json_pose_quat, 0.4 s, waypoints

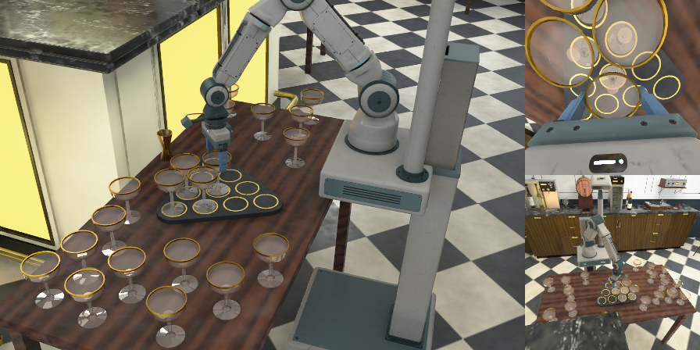R 493 194 127, 0 1 -100, 70 -71 0, 87. Base. Camera -89 1542 1015, 26 -80 -54, -95 -31 1
{"arm": {"position": [0.493, 0.194, 0.127], "rotation": [0.003, -0.926, -0.378, -0.002], "gripper": 0.087}, "base": [0.000, 0.000, 0.000]}

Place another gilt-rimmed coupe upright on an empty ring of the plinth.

{"arm": {"position": [0.494, 0.194, 0.124], "gripper": 0.083}, "base": [0.000, 0.000, 0.001]}
